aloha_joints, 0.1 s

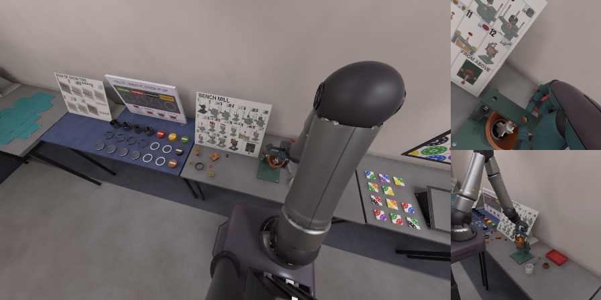R joints -11 30 -16 132 -27 -19 28, 455 -3 1026, -2 0 -100, 100 0 -2, 11, tips 17 28 106, 18 65 108, 6 44 64, -10 43 57, -22 41 52. Torso joints 845. Base. Camera 8 171 1715, 50 14 -85, 26 -97 0
[-0.193, 0.524, -0.284, 2.299, -0.469, -0.329, 0.493, 0.12, 0.017, 0.028, 0.106, 0.018, 0.065, 0.108, 0.006, 0.044, 0.064, -0.010, 0.043, 0.057, -0.022, 0.041, 0.052, 0.845, 0.000, 0.000, 0.000]

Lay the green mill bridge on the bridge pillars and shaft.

[-0.193, 0.576, -0.290, 2.295, -0.458, -0.377, 0.482, 0.00, 0.017, 0.030, 0.106, 0.019, 0.060, 0.106, 0.006, 0.044, 0.064, -0.010, 0.042, 0.057, -0.021, 0.041, 0.052, 0.846, 0.000, 0.000, 0.000]
